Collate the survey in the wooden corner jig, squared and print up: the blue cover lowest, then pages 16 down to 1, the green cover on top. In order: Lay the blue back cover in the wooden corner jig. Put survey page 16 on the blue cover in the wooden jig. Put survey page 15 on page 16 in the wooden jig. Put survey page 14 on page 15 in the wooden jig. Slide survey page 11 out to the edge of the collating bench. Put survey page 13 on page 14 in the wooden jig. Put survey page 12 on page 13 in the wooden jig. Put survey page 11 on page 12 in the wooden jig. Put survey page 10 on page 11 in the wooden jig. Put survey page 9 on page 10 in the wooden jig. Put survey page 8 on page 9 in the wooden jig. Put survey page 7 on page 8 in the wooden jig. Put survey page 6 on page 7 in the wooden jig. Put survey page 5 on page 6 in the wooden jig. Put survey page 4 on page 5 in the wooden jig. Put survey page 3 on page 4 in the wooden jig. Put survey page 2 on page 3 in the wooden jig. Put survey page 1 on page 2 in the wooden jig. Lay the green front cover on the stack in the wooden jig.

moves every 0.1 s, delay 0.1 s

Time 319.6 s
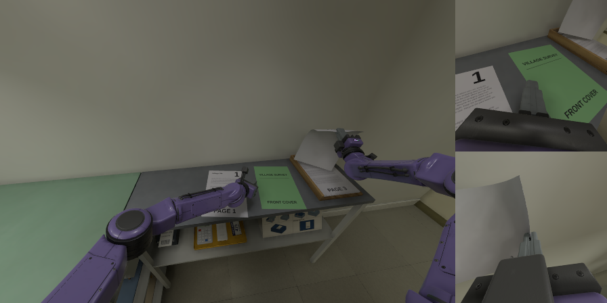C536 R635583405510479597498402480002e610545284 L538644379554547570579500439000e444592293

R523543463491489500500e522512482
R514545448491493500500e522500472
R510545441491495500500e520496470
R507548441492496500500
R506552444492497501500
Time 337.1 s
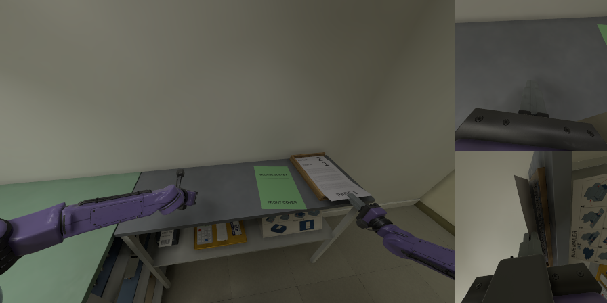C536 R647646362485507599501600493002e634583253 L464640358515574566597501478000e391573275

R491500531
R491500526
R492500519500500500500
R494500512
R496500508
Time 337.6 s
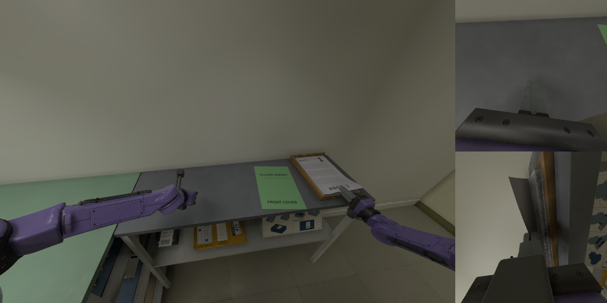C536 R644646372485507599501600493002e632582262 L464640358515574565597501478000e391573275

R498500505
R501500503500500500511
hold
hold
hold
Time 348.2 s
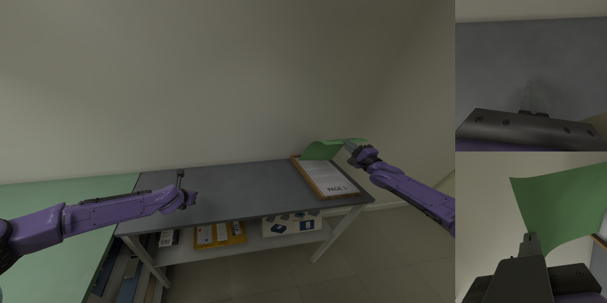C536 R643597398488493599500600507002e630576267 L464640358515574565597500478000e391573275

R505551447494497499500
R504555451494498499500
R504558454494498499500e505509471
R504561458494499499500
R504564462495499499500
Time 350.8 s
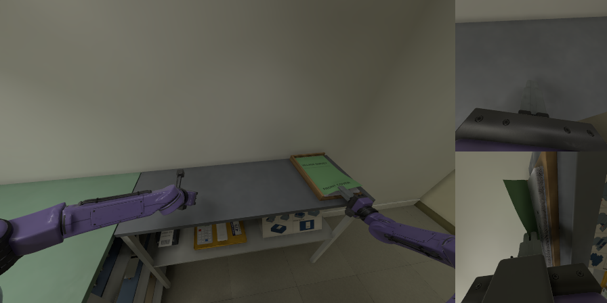C536 R644647373485507599501600493002e631582266 L464640358515574565597501478000e391573275

hold
hold
hold
R500500496
R501500493
R501500490
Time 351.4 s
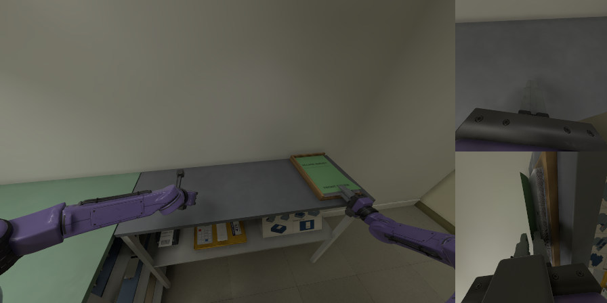C536 R644647373485507599501600493013e631582266 L464640358515574565597500478000e391573275

R501500489
R501500488
R502500487
R502499482
R503499478
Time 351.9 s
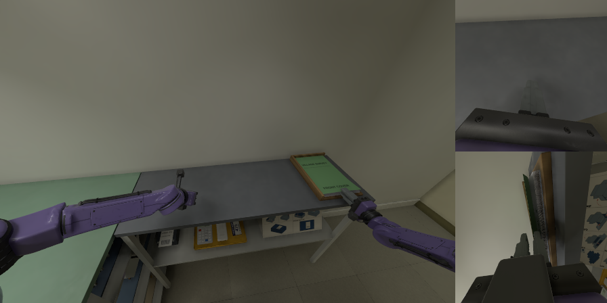C536 R645647369485507599501600493013e632582261 L464640358515574565597500478000e391573275

R502499481
R501499488
hold
hold
hold
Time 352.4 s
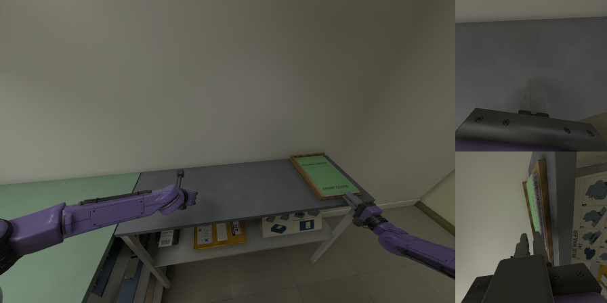C536 R645647363485507599501600493013e634583254 L464640358515574566597501478000e391573275

hold
hold
hold
R502497484498500500503 L501491492500500500515
R504493469497500500515 L502483483500500500529
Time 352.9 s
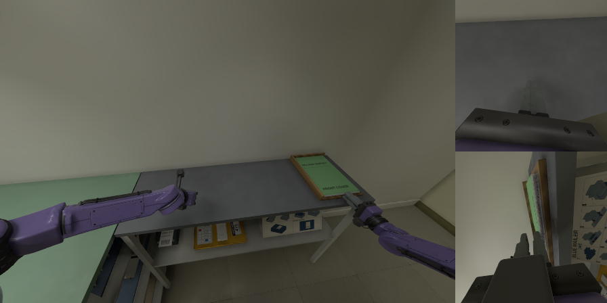C536 R645647363485507599501600493014e634583254 L464640358515574565597501478000e391573275

R506484458496500500500 L503475475
R506475455495500499516 L504472471500500500515
R507468458495500498500 L504472471
R506465463494499498506 L503473474500500500506
R505468470495499498500 L503477479
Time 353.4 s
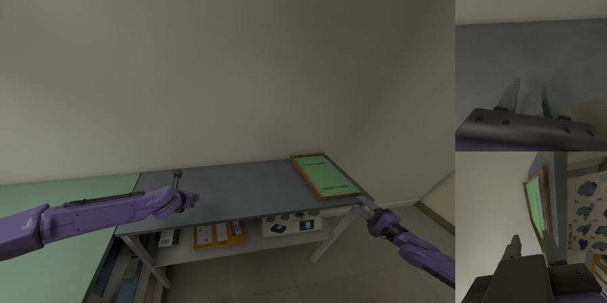C536 R647640348485513598502599487050e635584232 L466630349515574566597500478050e388569272

R504474478e497475476 L502483483
R502484486e498481489 L502489489e496497495
Le497500497
hold
R500498500500500500500 L500500500
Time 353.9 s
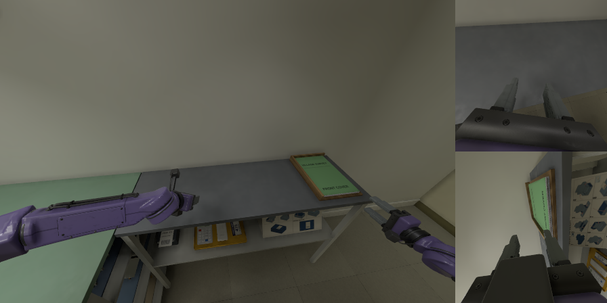C536 R648632341485517597503599483050e633576222 L466625343515574566597500478050e386566268

R500499500
hold
hold
hold
hold
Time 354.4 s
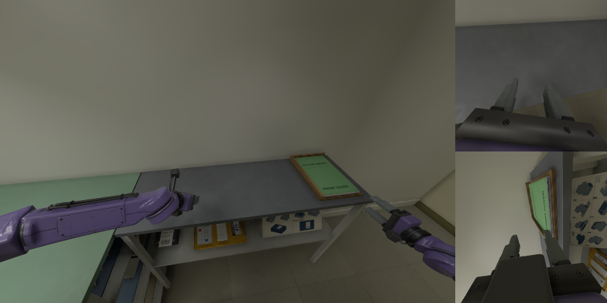C536 R648632341485517597503599483050e633575222 L466625343515574566597501478050e386566268

hold
hold
hold
hold
hold
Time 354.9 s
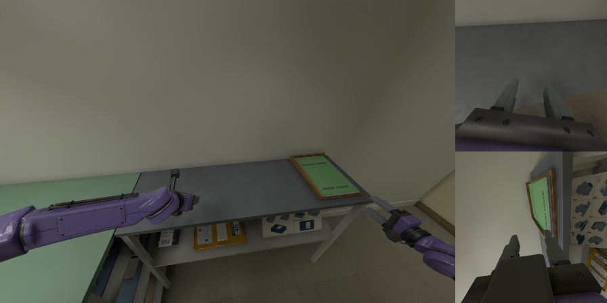C536 R648632341485517597503599483050e633576222 L466625343515574566597501478050e386566268

done
